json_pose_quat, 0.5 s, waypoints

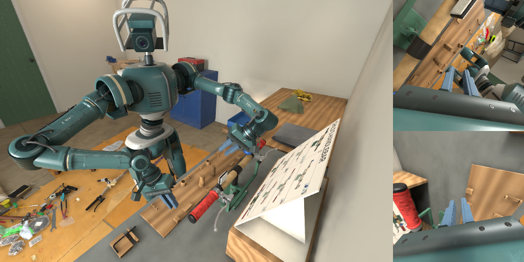R 420 -258 95, 46 19 -87, -81 -33 -49, 14. L 473 -6 224, -59 -24 -77, -64 -44 63, 21. Base. Camera 769 -539 656, -56 67 -49, 77 64 0
{"right": {"position": [0.420, -0.258, 0.095], "rotation": [0.213, -0.803, 0.539, -0.140], "gripper": 0.014}, "left": {"position": [0.473, -0.006, 0.224], "rotation": [0.264, 0.822, -0.458, -0.213], "gripper": 0.021}, "base": [0.000, 0.000, 0.000]}

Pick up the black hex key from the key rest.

{"right": {"position": [0.420, -0.258, 0.125]}, "left": {"position": [0.474, -0.006, 0.255]}}
